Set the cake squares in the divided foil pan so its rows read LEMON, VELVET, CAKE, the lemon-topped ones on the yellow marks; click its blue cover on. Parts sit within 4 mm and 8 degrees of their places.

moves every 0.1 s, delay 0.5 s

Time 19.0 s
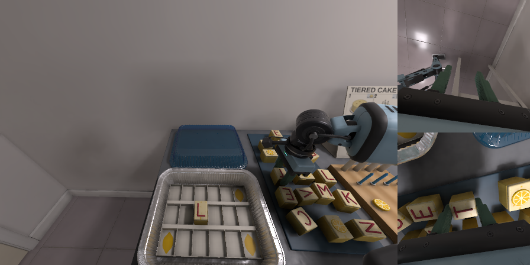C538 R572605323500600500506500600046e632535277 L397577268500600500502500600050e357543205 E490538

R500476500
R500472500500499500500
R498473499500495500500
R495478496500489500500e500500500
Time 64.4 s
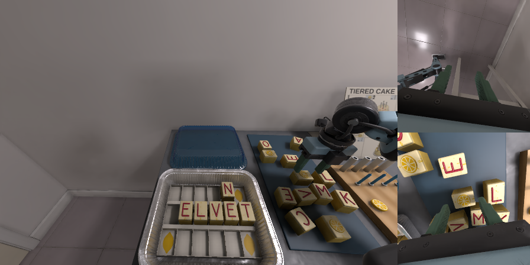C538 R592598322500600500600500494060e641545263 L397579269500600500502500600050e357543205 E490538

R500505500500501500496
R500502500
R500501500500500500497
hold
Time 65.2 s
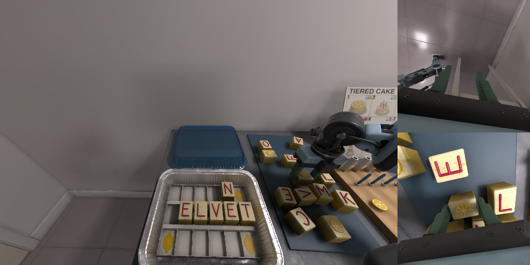C538 R592607322500600500600500494053e641547263 L397579269500600500502500600050e357543205 E490538

hold
hold
R500500500500500500497
R500500500500500500496
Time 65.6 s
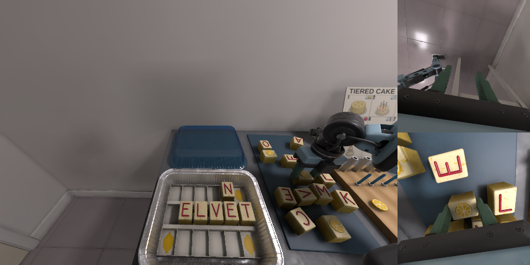C538 R592607322500600500600500494049e641547263 L397579269500600500502500600050e357543205 E490538

hold
hold
R500494500
R500486500499499500500
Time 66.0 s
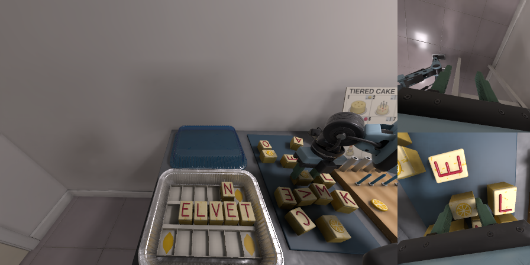C538 R592607322500600500600500494045e641547263 L397579269500600500502500600050e357543205 E490538

R499477500
R498471499500501500500e500492502
R490467497500505500500e498491505
R478468495500510500500e494491513
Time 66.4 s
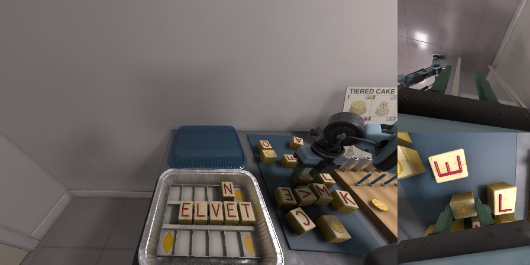C538 R592606322500600500600500494044e641546263 L397579269500600500502500600050e357543205 E490538

R462478492500520500500e489492523
R449489490500530500500e484490529 Le500501500
R443497488500534500500e478489534
R442499488500535500500
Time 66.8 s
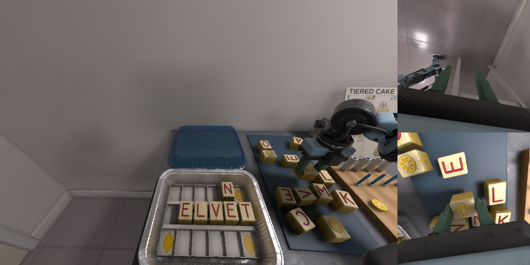C538 R590594322500600500600500491044e641544264 L397579269500600500502500600050e357543205 E490538

R443500487500536501500
R446501488500536501500
R451504489500536501500
R458506491500535501500e470494526
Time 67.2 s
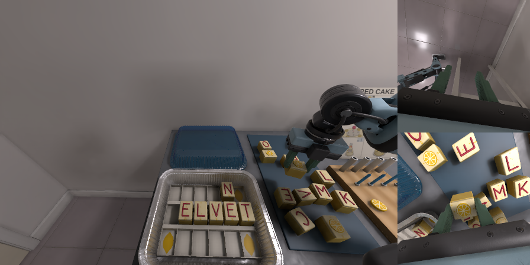C538 R570588318500600500589500454044e634540276 L397579269500600500502500600050e357544205 E490538

R467509493500535501500e474495520
R476511495500534501500e481498514
R484510497500528500500
R490507498500521500500
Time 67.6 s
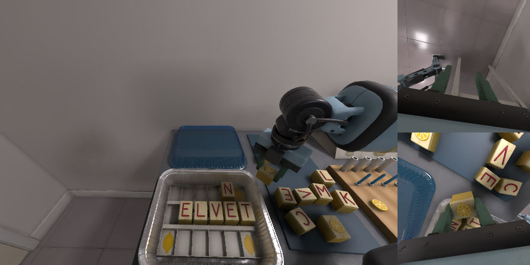C538 R547588313500600500553500415044e621537291 L397579269500600500502500600050e357544205 E490538

R495504499500511501500
hold
hold
R501507499500500500500
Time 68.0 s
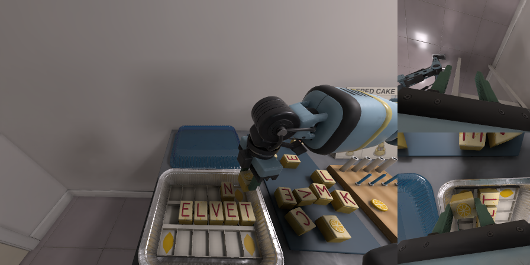C538 R535593310500600500508500400044e611535298 L397579269500600500502500600050e357543205 E490538

R501514499
R501518500
R500518500500501499500
R500517500
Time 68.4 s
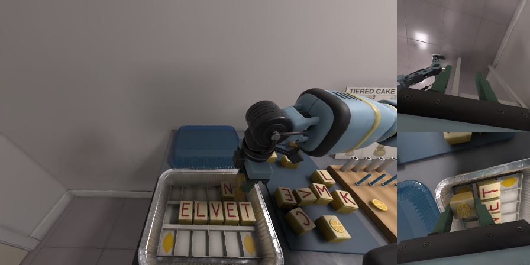C538 R534594310499600500498500400044e610536299 L397579269500600500502500600050e357544205 E490538

R500515500500500500500
R500512500
R500509500
R500506500
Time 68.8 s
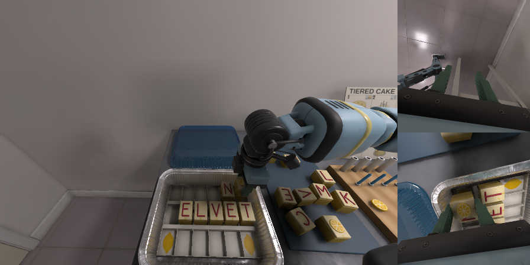C538 R534601310500600500497500400044e610540299 L397579269500600500502500600050e357543205 E490538

R500504500500500500511
R500502500
hold
hold
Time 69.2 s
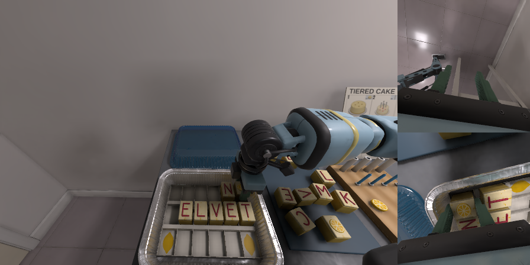C538 R534606310500600500497500400044e610542300 L397579269500600500502500600050e357544205 E490538

hold
hold
R500492500
R500483500e500487499
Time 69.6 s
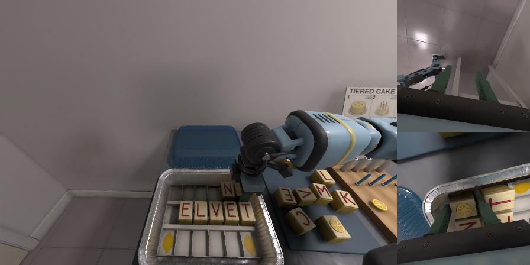C538 R535607310500600500497500400055e610543300 L397579269500600500502500600050e357544205 E490538

R504474500e504484496
R511470499500500500506
R529475497
R547484495500501500500
R559493493500502500500
R564498493500503499500
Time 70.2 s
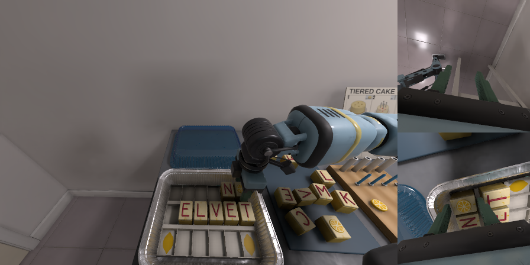C538 R535601310500600500497500400055e611539299 L397579269500600500502500600050e357544205 E490538

R566500494500504499500
R566500494500505500500
R565500493500506500500
R564501493500506499500
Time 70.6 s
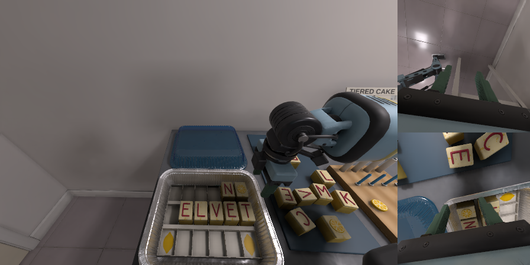C538 R553593308500600500496500400061e627539285 L397579269500600500502500600050e357544205 E490538

R559501494500505499500
R553502495500505500500e509511457 Le500499500
R543505496499504500500
R533507497500503499500
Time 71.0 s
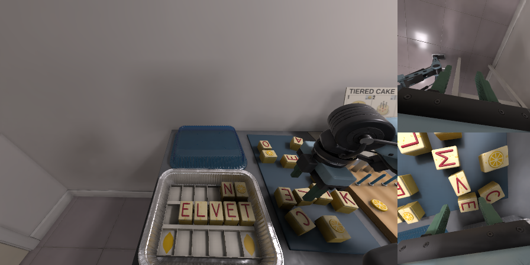C538 R582593305499600500489500401061e643544258 L397579269500600500502500600050e357544205 E490538

R523507498500502499500
R514506499
R507503499
R502501500
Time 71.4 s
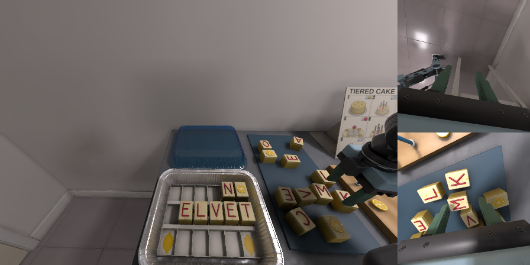C538 R604594302499600500482500402061e648548239 L397578269500600500502500600050e357543205 E490538

hold
hold
R500507500500501500500
R499515500
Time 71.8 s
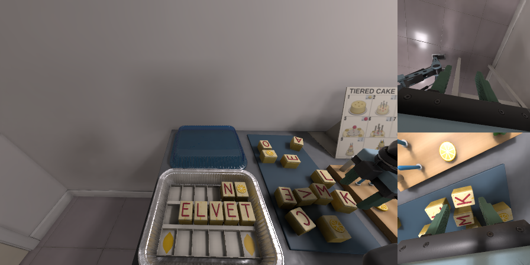C538 R612596301500600500480500402061e648549234 L397578269500600500502500600050e357543205 E490538

R499518500
R499516500
R500514500
R500511500500501500497
R500508500
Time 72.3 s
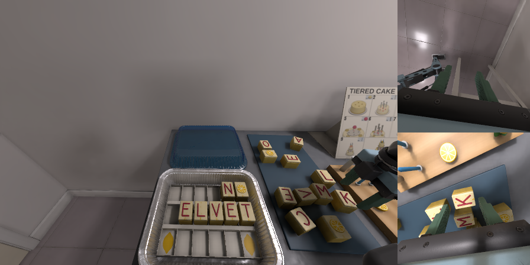C538 R612598301500600500479500402061e648549234 L397578269500600500502500600050e357543205 E490538

R500505500500500500497
R500503500
hold
hold
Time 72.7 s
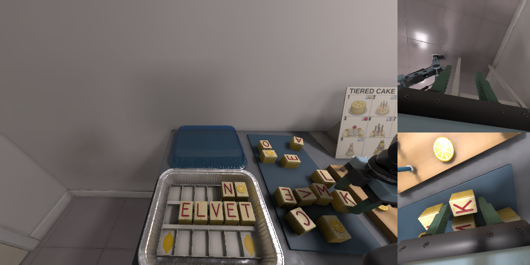C538 R612605301500600500479500402059e648549234 L397578269500600500502500600050e357543205 E490538

R500500500500500500497
R500500500500500500496
hold
R500500500500500500497
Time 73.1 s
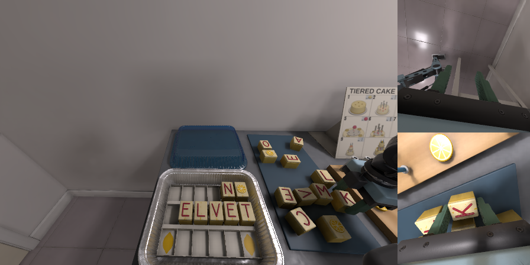C538 R612607301500600500478500402055e648549234 L397578269500600500502500600050e357543205 E490538

hold
hold
R500500500500500500497
hold
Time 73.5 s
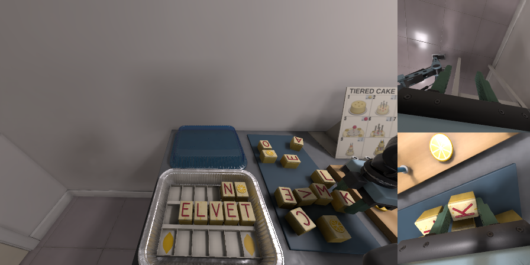C538 R612607301500600500478500402051e648548234 L397578269500600500502500600050e357543205 E490538

hold
hold
R500493500500500500497
R500484499500499500496e499504498
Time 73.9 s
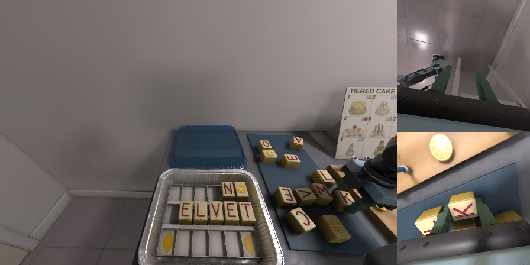C538 R612607301500600500479500402047e648548234 L397578269500600500502500600050e357543205 E490538

R500475499
R498468499
R486466497
R471468494
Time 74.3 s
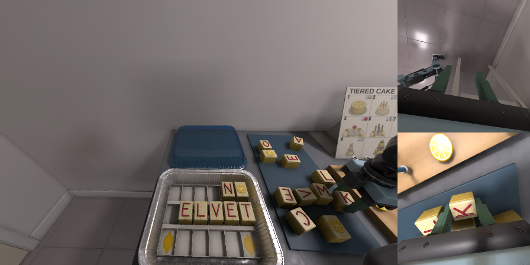C538 R612606301500600500478500402044e648548234 L397578269500600500502500600050e357543205 E490538

R456479490500499499500
R445491489
R440498498500498500500
R439500508500497501500
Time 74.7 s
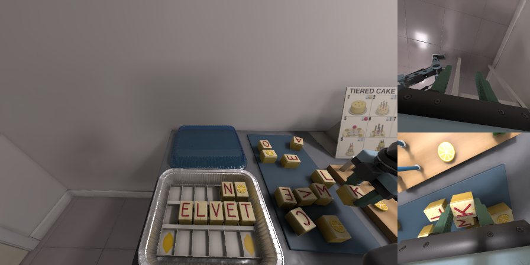C538 R609593301500600500479500402042e648549235 L397578269500600500502500600050e357543205 E490538

R437501510499497501500e476483563 Le500500500
R436501507499497501500e469481563
R437500501500496500500e463482560
R437500495500496500500e459485556
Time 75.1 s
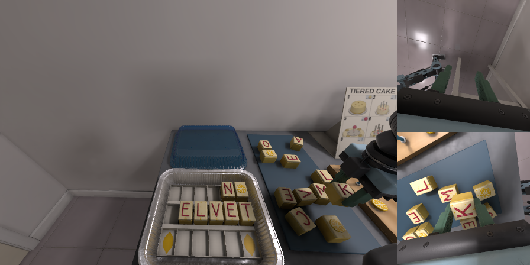C538 R587587298501600501481501402042e646545250 L397578269500600500502500600050e357543205 E490538

R438500488500496501500e453487551
R440500483500496501500e449486545
R442500477500496501500
R445500473500496501500
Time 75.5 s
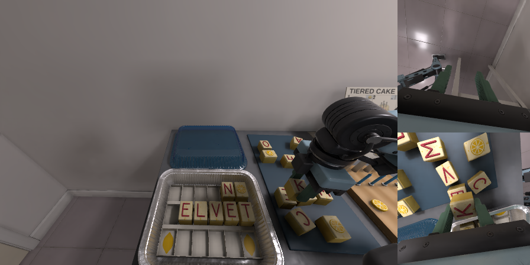C538 R560588300501600500486500401042e632538278 L397579269500600500502500600050e357543205 E490538

R453502472500496501500
R461505472
R470509476500498501500e459496514
R479512481
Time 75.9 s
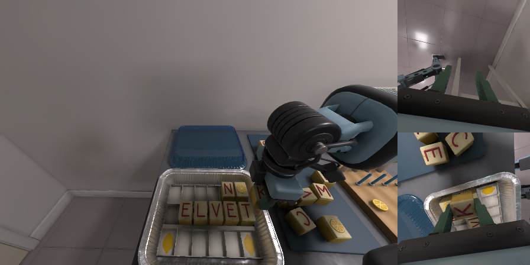C538 R534587293501600500492500400042e610531298 L397578268500600500502500600050e357543205 E490538

R487511487500499500500
R492508492500499500500
R496504497
hold
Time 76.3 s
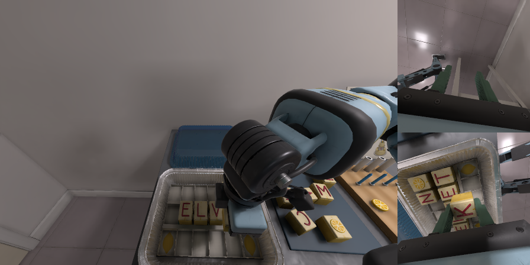C538 R516590282500600500496500400042e588529308 L397578269500600500502500600050e357543205 E490538

hold
R500500500
R500501500
R500507500
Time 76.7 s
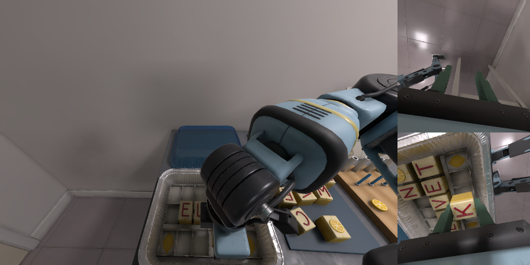C538 R512594278501600500498500400042e581530310 L397579269500600500502500600050e357543205 E490538

R501514500
R501519500499500501500
R500519501
R500518500
R499515500
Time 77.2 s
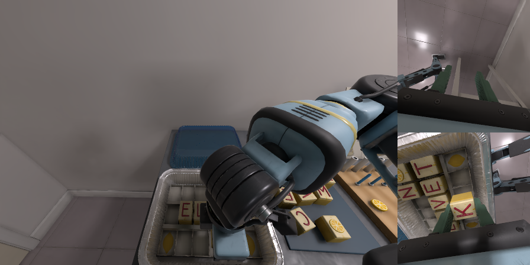C538 R512595278500600500498500400042e581531310 L397579269500600500502500600050e357543205 E490538

R500512500
R500509500
R500507500
R500505500500500500512
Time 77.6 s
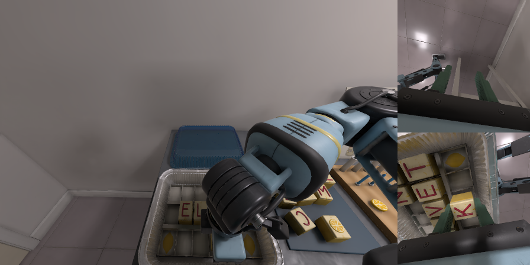C538 R512603278500600499498499400042e581537311 L397579269500600500502500600050e357543205 E490538

hold
hold
hold
hold
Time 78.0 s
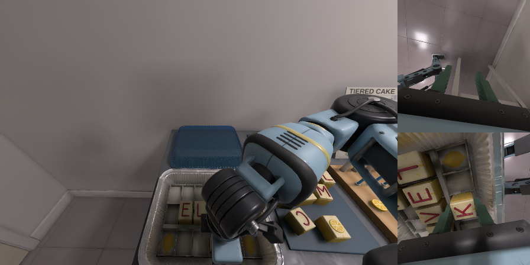C538 R512608278500600499498499400042e581540311 L397579269500600500502500600050e357543205 E490538

hold
R500493500e499491499
R500485500
R501476501
R504472504500500500506
R515474514
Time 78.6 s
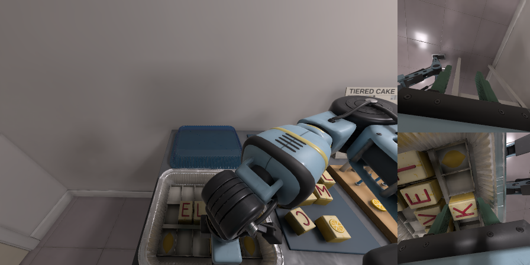C538 R512608278500600499498499400054e581541311 L397579269500600500502500600050e357543205 E490538

R527479524
R539488531500501500500
R547495533500502500500e558504473
R552500530500502499500e560505467
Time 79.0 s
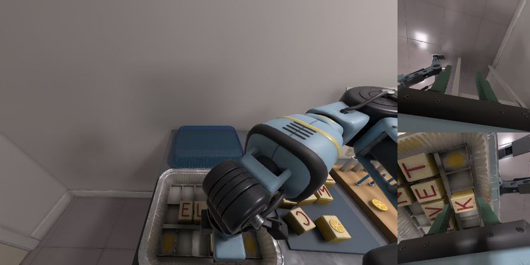C538 R513599279499600500498500400057e583534310 L397579269500600500502500600050e357543205 E490538

R555500525501502499500
R557500519500503499500
R558499515501503500500
R560501509500503499500
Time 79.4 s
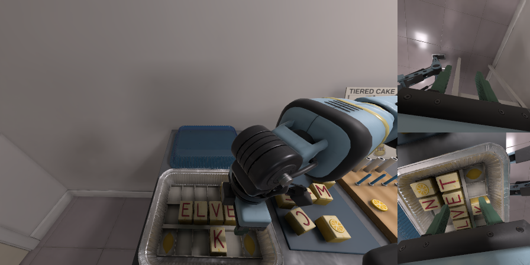C538 R528593291499600499496499400060e605534302 L397579269500600500502500600050e357543205 E490538

R560500505500504499500e538510445
R559500504500504499500
R557500505501503499500
R550502509500503500500
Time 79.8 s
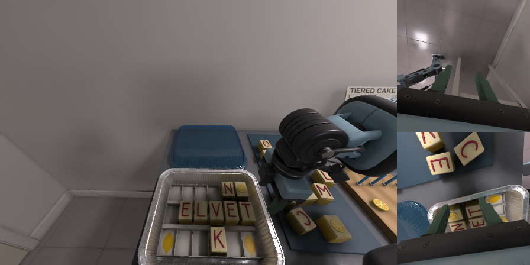C538 R553592300499600500492500400060e629538282 L397578268500600500502500600050e357543205 E490538

R543503512500503500500
R534506512500502499500
R527507510
R519507507500501499500
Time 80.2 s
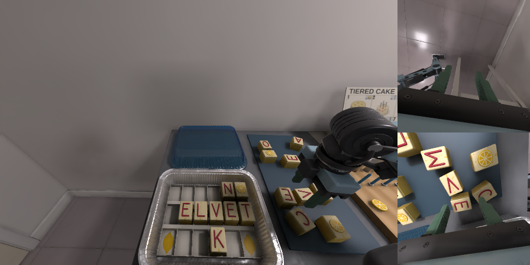C538 R579593302500600500487500401060e643543259 L397579269500600500502500600050e357543205 E490538

R511505504
R505503502
hold
hold
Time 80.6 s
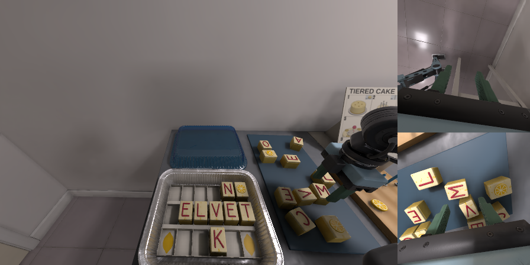C538 R595595306500600500484500401060e646546249 L397579269500600500502500600050e357543205 E490538

hold
R500507500
R500514500500501501500
R500517500
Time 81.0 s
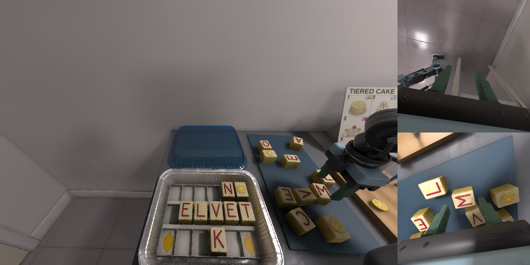C538 R598597308500600500484500401060e646546248 L397579269500600500502500600050e357543205 E490538

R500516500
R500514500
R500512500500500500497
R500508500
R500505500501500500497
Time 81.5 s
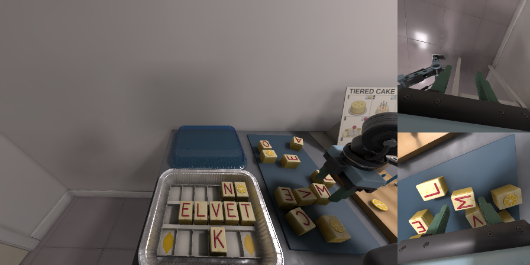C538 R598600307500600500483500401060e646547248 L397579269500600500502500600050e357543205 E490538

hold
hold
hold
R500500500500500500497
